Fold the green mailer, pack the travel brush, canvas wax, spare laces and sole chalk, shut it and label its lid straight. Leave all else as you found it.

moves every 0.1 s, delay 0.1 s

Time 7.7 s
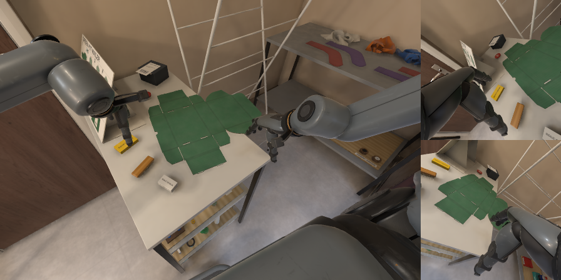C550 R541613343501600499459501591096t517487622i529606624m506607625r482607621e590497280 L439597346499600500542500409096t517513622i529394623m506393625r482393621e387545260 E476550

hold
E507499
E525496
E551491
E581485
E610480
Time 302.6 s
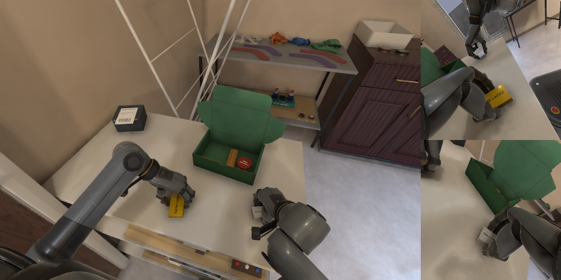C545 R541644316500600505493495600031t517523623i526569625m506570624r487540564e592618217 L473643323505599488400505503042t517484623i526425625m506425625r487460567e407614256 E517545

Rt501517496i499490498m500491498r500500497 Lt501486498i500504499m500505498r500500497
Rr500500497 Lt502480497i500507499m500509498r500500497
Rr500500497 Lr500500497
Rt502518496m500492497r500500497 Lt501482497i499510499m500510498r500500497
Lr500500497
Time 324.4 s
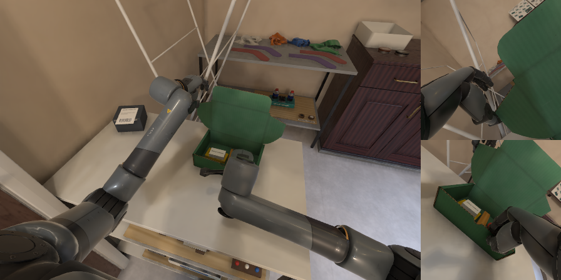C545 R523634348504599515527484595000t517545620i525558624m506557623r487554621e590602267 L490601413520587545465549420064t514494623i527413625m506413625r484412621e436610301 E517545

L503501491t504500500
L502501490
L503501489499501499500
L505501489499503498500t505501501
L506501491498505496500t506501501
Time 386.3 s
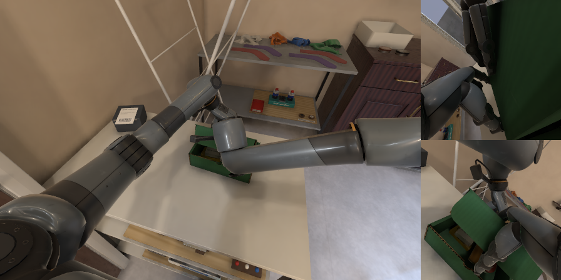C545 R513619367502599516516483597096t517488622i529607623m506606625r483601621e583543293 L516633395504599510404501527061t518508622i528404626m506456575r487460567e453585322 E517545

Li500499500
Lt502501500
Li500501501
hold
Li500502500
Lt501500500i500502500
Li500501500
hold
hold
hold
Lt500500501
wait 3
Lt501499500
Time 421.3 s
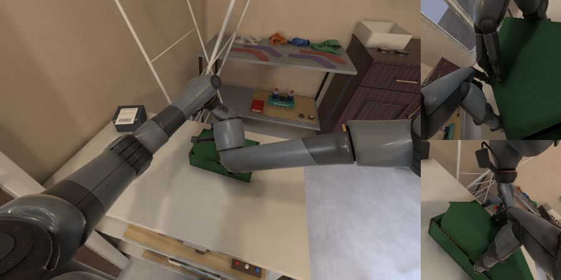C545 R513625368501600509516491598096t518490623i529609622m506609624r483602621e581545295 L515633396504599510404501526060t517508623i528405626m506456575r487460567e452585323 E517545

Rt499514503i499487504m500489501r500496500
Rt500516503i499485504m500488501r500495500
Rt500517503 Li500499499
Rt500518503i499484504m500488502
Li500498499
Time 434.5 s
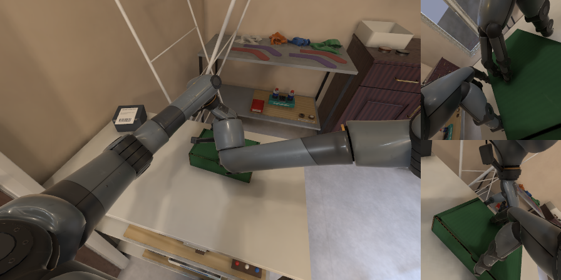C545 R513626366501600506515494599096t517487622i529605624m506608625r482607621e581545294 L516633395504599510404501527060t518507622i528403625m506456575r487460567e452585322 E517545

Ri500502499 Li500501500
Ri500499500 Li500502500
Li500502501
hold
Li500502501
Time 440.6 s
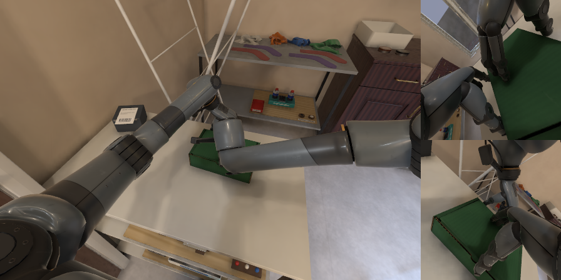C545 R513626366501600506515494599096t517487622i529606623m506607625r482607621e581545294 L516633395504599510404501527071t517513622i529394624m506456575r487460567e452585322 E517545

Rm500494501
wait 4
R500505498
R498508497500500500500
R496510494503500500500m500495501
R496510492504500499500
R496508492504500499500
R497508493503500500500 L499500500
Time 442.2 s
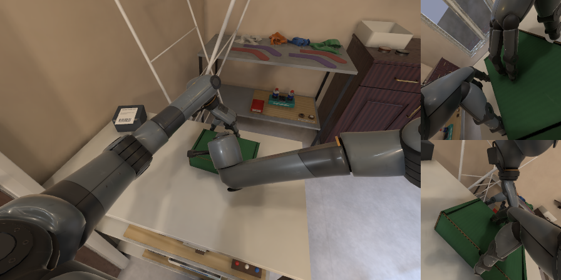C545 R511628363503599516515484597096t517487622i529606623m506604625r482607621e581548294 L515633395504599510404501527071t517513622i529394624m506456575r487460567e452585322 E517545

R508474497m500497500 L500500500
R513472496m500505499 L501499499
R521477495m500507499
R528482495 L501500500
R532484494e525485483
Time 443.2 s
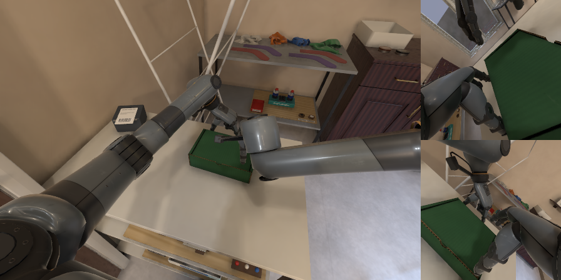C545 R529612359502599515515485598096t517487622i529606623m506607625r482607621e597535284 L516633395504599510404501527071t517513622i529394624m506456575r487460567e452585322 E517545

hold
hold
R500499499
R500498499
hold
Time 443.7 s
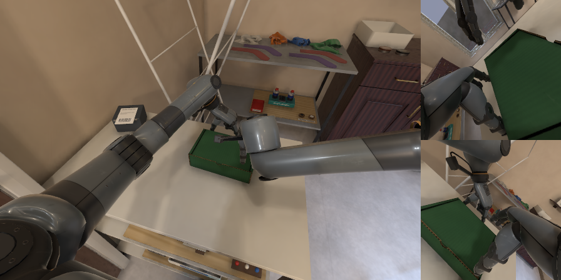C545 R529612359502599515515485598096t517487622i529606623m506607625r482607621e597535283 L516633395504599510404501527071t517513622i529394624m506456575r487460567e452585322 E517545

hold
hold
R500500499
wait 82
L499497501t500497501i500501500
L492484506t500487502i499506501
L484469511500499500500t500482502i499511501
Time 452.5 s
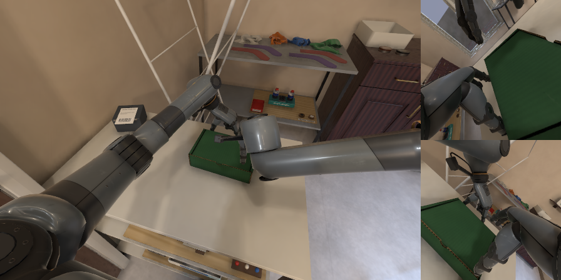C545 R529611358502599515515485598096t517487622i529606623m506607625r482607621e597535283 L515633396504599510404501527070t517513622i529395624m506456575r487460567e452585322 E517545

R500500500 L479465512500495499500t500484501i499515501
L476469510500491498500t500489500i499513500e477495501
L477482506500487497500t500489500i499512500e471505495
L480493503500483496500t500486500i499512500
L481498501500482496500t500486500i499512500
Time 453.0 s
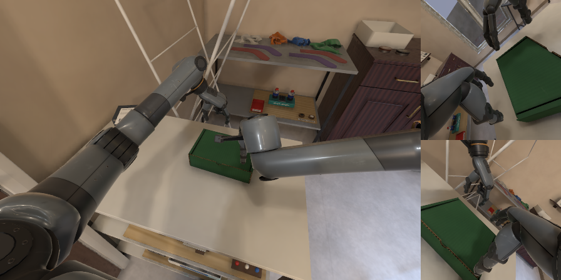C545 R529611359502599515515485598096t517487622i529606623m506607625r482607621e597535283 L504617401506599511401505511036t517489624i527415625m506456575r487460567e440584322 E517545

L482499501501482496500i499512500
L483499501501482496500t500494500i499512500
L483499500500482496500t500504500i500501500r500500499
L482500500500482496500t500497499i499506499m500500499r500500498
L482500500500481496500t500499500i500503500m500499500r500500499
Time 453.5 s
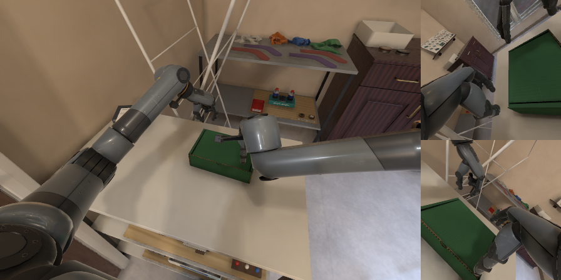C545 R529611359502599515515485598096t517487622i529606623m506607625r482607621e597535283 L494617401509599514403512477020t517479624i526429625m506456575r487460567e428593313 E517545

L482500500500481496500t500495500m500500501
L483499501501482496500t500499500i500500501m500500501r500500501
L483499501501482496500t500492498i499507498m500500499r500500499
L482499501500482496500t500498500i500501500m500500499r500500501
L482500500500482496500
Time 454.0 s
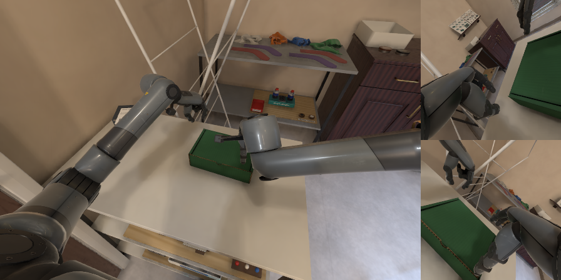C545 R529611359502599515515485598096t517487622i529606623m506607625r482607621e597535283 L485616402511598519419519445010t517473623i525436624m506456575r487460566e420599304 E517545

L482500500500482496500m500500501
L483500500500482496500i500498500
L483499501501482497500i500499500
L483500501501481497500
L484500500501482496500
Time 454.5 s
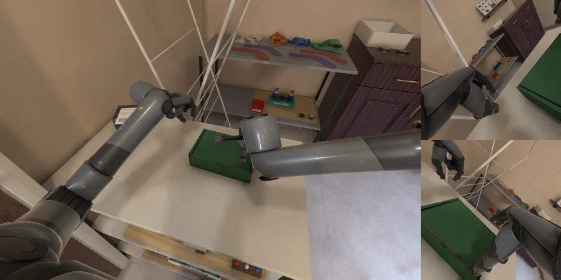C545 R529611359502599515515485598096t517487622i529606623m506607625r482607621e597535283 L475616402511597523444525421012t517474624i525433625m506456575r487460567e418605297 E517545

L483500500501482496500
L483501499502482496500
L484501499503482496500
L484501499504482496500
L484502499505482496500
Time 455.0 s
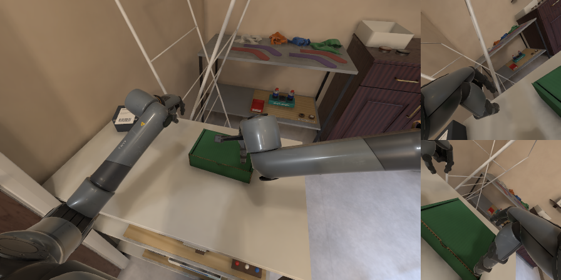C545 R529611359502599515515485598096t517487622i529606623m506607625r482607621e597535283 L466616402510595530476532408012t517474624i525433625m506456575r487460567e421612289 E517545

L485503498505482496500
L486503498506483496500
L486503498507483496500
L486504498507484496500
L486505497508484496500
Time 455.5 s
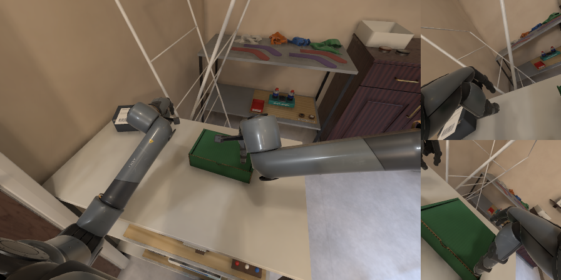C545 R529611359502599515515485598096t517487622i529606623m506607625r482607621e597535283 L457617402506590543509543410012t517474624i525433625m506456575r487460567e429620280 E517545

L487505497509484496500
L488505497509484496500
L488505497509484497500
L488505497509484497500e509504489
L488505497510484497500e500501493
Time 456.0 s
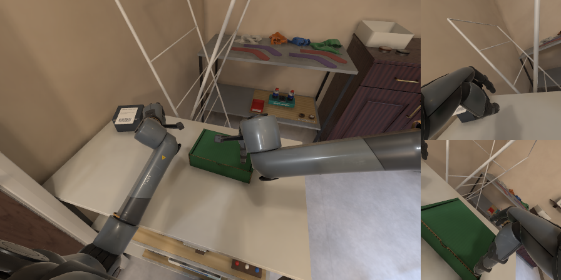C545 R529611359502599515515485598096t517487622i529606623m506607625r482607621e597534283 L450619400497581558538555425012t517474624i525433625m506456575r487460567e438624272 E517545

L487505497510484496500e497500495
L488505497510484496500e502501498
L488505498510484496500e502501500
L486505498509484496500e502500502
L481505498509485496500
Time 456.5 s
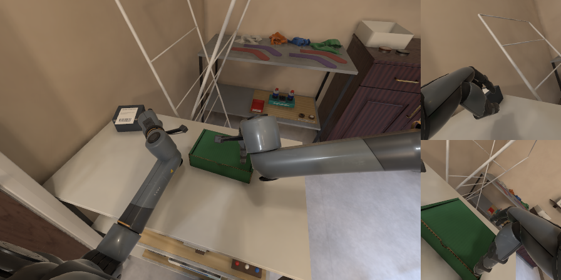C545 R529612359502599515515485598096t517487622i529606623m506607625r482607621e597535283 L443622399483570569561563451012t517474624i525433625m506456575r487460567e438625271 E517545

L470508499509486497500
L460510501507489498500
L452511503504493499500
L452510504
L469506503
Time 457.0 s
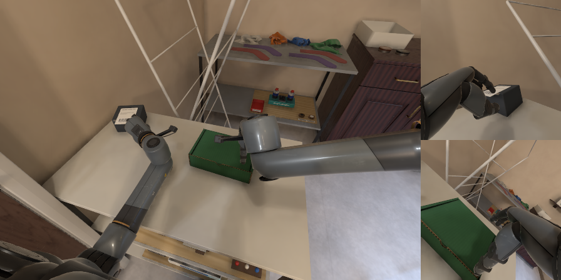C545 R529612359502599515515485598096t517487622i529606623m506607625r482607621e597535283 L422627400472562573571565472012t517474624i525433625m506456575r487460567e433624271 E517545

L490501500
hold
L501499500
hold
hold
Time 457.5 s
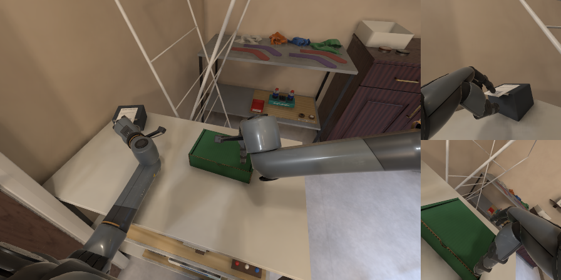C545 R529612359502599515515485598096t517487622i529606623m506607625r482607621e597535283 L417627400472562573571565472012t517474624i525433625m506456575r487460567e432623271 E517545

hold
hold
hold
hold
hold
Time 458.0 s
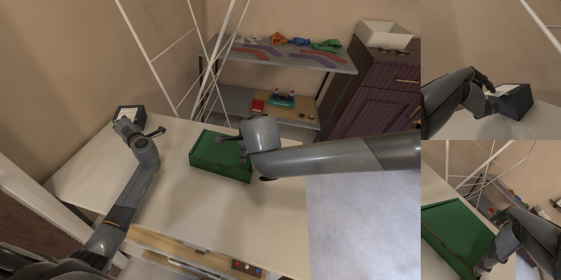C545 R529612359502599515515485598096t517487622i529606623m506607625r482607621e597535283 L417627400472562573571565472012t517474624i525433625m506456575r487460567e432623271 E517545

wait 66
R504502503499493500500t500510502i499491502m500496500r500496500 L491500504
R509503507498486500500t500511502i499490502m500495500r500495500 L483500508
R511504509498484500500t500510501i499491501 L482500510
R511505509498483500500t500506500i500495500m500495500r500496500 L485500510
R510505508498483500500t500504500i500496500m500495500r500496500e507497493 L488500509
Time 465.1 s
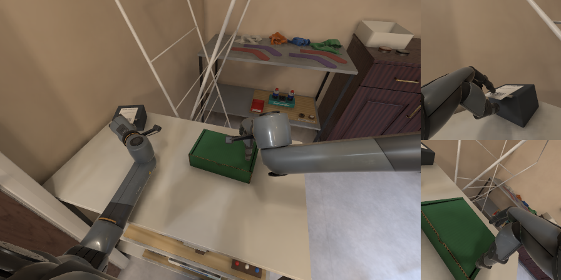C545 R532613361500599513496487599084t517498624i528596625m506602625r482602621e602535280 L411628404472562573571565472012t517474624i525433625m506456575r487460567e430622274 E517545

R510505509498483500500t500506500i500495500m500495500r500496500e504495495 L490500507t500497500i500503500
R510504509498484500500t500506500i500495500m500495500r500496500e502493496 L494501504t500495500i500505500
R510505508498484500500t500506500i500496500m500495500r500496500 Lt500495500i500505500
R509504508498484500500t500506500i500495500m500495500r500496500 L500499500t500495500i500505500
R509503508498485500500t500505500i500495500m500495500r500496500 Lt500496500i500505500
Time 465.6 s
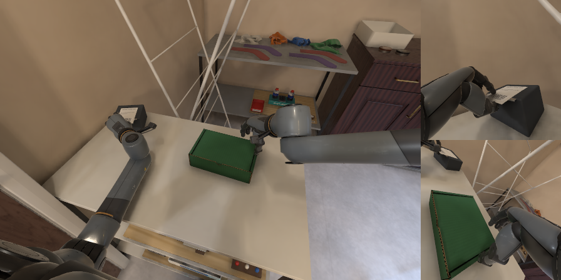C545 R537616365497600509468491594071t517505624i527590625m506595625r483596621e603532278 L407628406472562573571565472006t517470624i525437625m506456575r487460567e429621276 E517545

R506501506500490500500t500504500i500495500m500495500r500496500 Lt500496500i500506500
Rt500504500i500495500m500495500r500496500 Lt500496500i500506500
R500500499500500500500t500504500i500495500m500495500r500496500 Lt500495500
R500500499i500495500m500495500r500495500 Lt500497499i500504498r500500499
R500500500t500503500i500495500m500495500r500495500 Lt501495498i500507497m500500498r500499498
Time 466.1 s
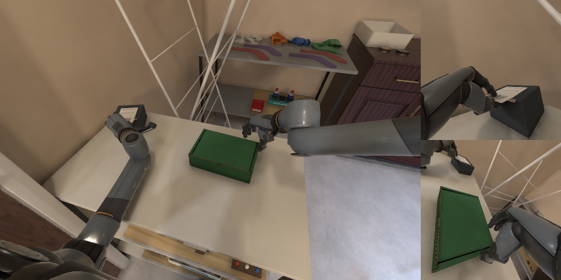C545 R539616368496600508454491588055t517512624i527581625m506587625r484590621e600529279 L407627406472562573571565472000t517464624i524443626m506456575r487460567e429621276 E517545

Rt500503500i500495500m500495500r500495500 Lt501492497i499511495m500500497r500500497
Rt499503500i500495500m500495500r500495500 Lt501492497r500500497
Rt499503500i500495500m500495500r500495500 Li499511496m500500497r500500497
Rt500503500i500495500m500495500r500495500 Lm500500497r500500497
Rt500503500i500495500m500495500r500495500 Li499511496m500500497r500500497
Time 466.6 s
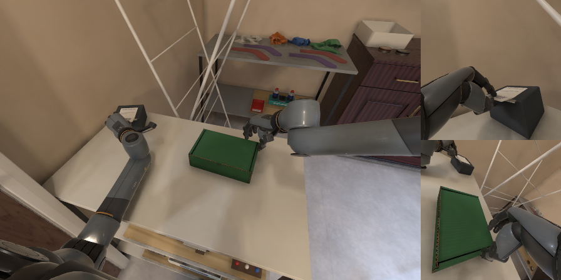C545 R539616368496600508454491589044t517516624i526574625m506579625r484582621e600529279 L407627407472562573571565472000t517460622i524445625m506456571r487460563e429621276 E517545

Rt500503500i500495500m500495500r500495500 Lt501496499i499510496m500500497r500500497
Rt500504500i500495500m500495500r500495500 Lm500500497r500500497
Rt500504500i500495500m500495500r500495500 Lt501495499m500500497
Rt500504500i499495500m500495500r500495500 Lm500500497r500499498
Rt500504500i499495500m500495500r500495500 Lm500500497
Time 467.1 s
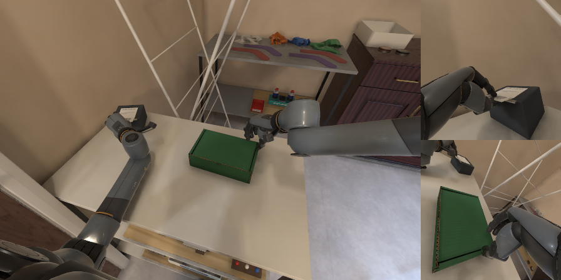C545 R539616368496600508454491589031t517521624i525566625m506571625r485574621e600529279 L407627407472562573571565473000t517460622i524445625m506456567r487460559e429621276 E517545

Rt500504500i499494500m500495500r500495500 L500503499499500499500
Rt500504500i499494500m500495500r500495500 Lm500499498r500499499
Rt500505500i499494500m500495500r500495500
Rt500505500i499494500m500495500r500495500 Lr500499499
Rt500505500i499494500m500495500r500494500 Lr500499499
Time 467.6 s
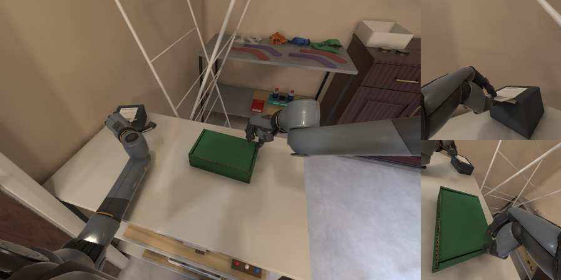C545 R539616368496600508454491589017t517527624i524558625m506564625r486567621e600529279 L407627407472562573571565472000t516459622i524445625m506455564r487458557e429621276 E517545

Rt500505500i499494500m500495500r500494500 Li499510496
Rt500505500m500495500r501494500
Rt500505500m500495500r501494500
Rt500505500i500499499m500494500r501494500 L500502499
Rt500505500m500494500r501494500 L504497497
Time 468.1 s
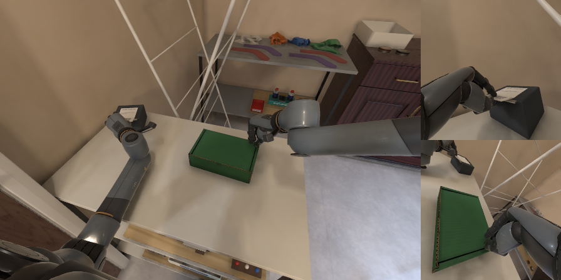C545 R539616368496600508454491589003t517535624i524551625m506556625r486558621e600529279 L407627407472562573571565472000t516459622i524445625m506455563r486457556e429621276 E517545

Rt500505500r500495500 L510489493
Rt500506499 L517480488500501500500
Rt500505499i500501500m500499499 L522475484501502500500i499507498e503503490
L523473483502502500500t501498499i500503499e502503489
L525473483502504500500t501499499i500501500
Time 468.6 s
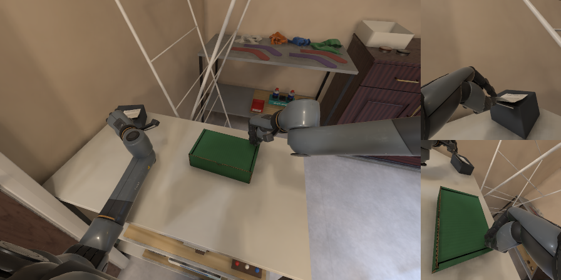C545 R539616368496600508454491589000t516538624i524549624m506551624r487552621e600529279 L415618402473562574571565472000t516459622i524449624m506455563r486457556e430623272 E517545

L529475481502505500500m500501502r500501502
L534476480503506500500t502496499
L541481479504506500500t502495499i500503499m500500501r500500501
L545488481504506501500e507504487
L547495482504506501500t502494498i500505498m500499499r500499499e507503488
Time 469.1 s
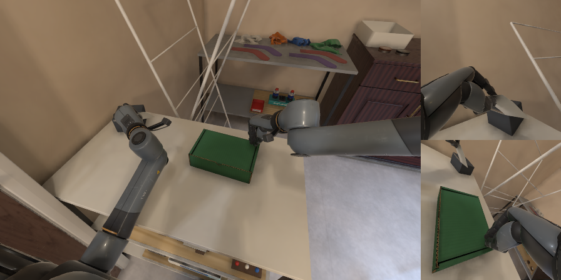C545 R539616368496600508454491589000t516538624i524549624m506551624r487552621e600529279 L434606391481558580567567468000t516459622i524448624m506455565r487458558e435626264 E517545

L549498483504507500500t502494498i500506498m500500499e505502490
L550499484503507500500r500500499e499500495
L550500483503506500500t502493498i500507497m500500499e498500499
L550500483504506500500
L551500483504507501500
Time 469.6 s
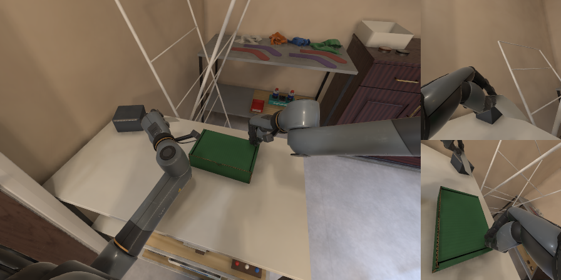C545 R539616368496600508454492589000t516538624i524549624m506551624r487552621e600529279 L462605381490552585563569465000t516459622i524449624m506455564r486457557e437626261 E517545

L551499484503507501500e503500506
L551499483503507500500e500499511
L550500483503507500500e506500508
L551500483503507500500e507499513
L550500483503507500500e508498516
